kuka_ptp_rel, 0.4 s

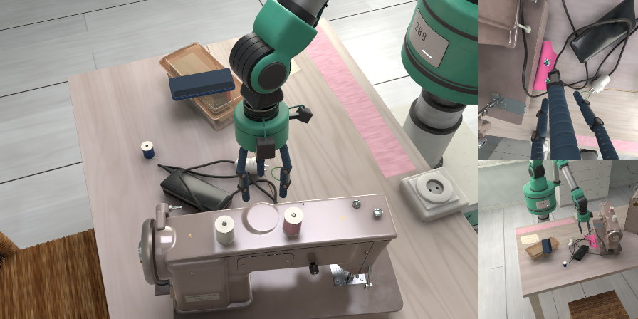R joints -18 9 67 59 14 42 -38, 713 278 135, 1 17 -98, 72 -68 -11, 72. Torso joints 171. Camera 925 774 965, -18 -56 -81, -95 32 -1

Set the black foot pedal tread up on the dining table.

PTP_REL {A1 -0.51, A2 -0.49, A3 0.36, A4 0.63, A5 -0.03, A6 -0.69, A7 0.48}
GRIP(69.3)
